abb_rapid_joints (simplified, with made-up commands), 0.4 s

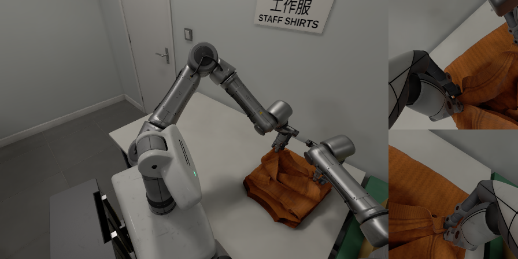R joints 80 44 -67 97 69 -85 69, 706 -101 102, -26 0 -97, 97 -1 -26, 0, tips 17 43 134, 26 54 136, 3 51 135, -12 50 131. L joints 130 44 -126 113 92 -45 93, 643 73 170, -18 -1 -98, -98 -8 18, 0, tips 17 -41 135, 26 -56 136, 5 -55 137, -11 -52 132. Torso joints 588. Base. Camera -4 -257 792, 40 67 -63, 85 -53 -2
T_ROB_R: MoveAbsJ [80.1,44.0,-67.3,97.1,68.7,-85.1,69.5], v10, fine, tool0;
T_ROB_R: g_MoveTo 0.0;
T_ROB_R: Set_thumb [17.3,43.0,134.3];
T_ROB_R: Set_index [26.5,53.8,135.6];
T_ROB_R: Set_middle [2.5,51.3,134.5];
T_ROB_R: Set_ring [-11.5,49.5,131.1];
T_ROB_L: MoveAbsJ [130.5,44.1,-125.6,112.9,92.0,-45.2,92.8], v10, fine, tool0;
T_ROB_L: g_MoveTo 0.0;
T_ROB_L: Set_thumb [17.0,-41.3,134.8];
T_ROB_L: Set_index [25.7,-55.6,136.1];
T_ROB_L: Set_middle [5.1,-54.8,137.0];
T_ROB_L: Set_ring [-11.2,-51.7,131.8];
Set_torso [587.9];
Set_base [0.0,0.0,0.0];

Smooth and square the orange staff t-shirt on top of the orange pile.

T_ROB_R: MoveAbsJ [81.1,46.8,-65.7,101.1,70.1,-86.4,68.9], v80, fine, tool0;
T_ROB_R: Set_thumb [22.2,82.6,113.1];
T_ROB_R: Set_index [18.4,30.2,123.7];
T_ROB_R: Set_middle [5.6,40.9,128.8];
T_ROB_R: Set_ring [-11.4,51.8,131.6];
T_ROB_L: MoveAbsJ [130.5,44.2,-125.6,112.9,92.1,-45.2,92.7], v10, fine, tool0;
T_ROB_L: Set_thumb [23.0,-82.5,112.4];
T_ROB_L: Set_index [19.4,-32.2,124.4];
T_ROB_L: Set_middle [5.2,-39.3,128.6];
Set_base [0.1,0.0,0.0];
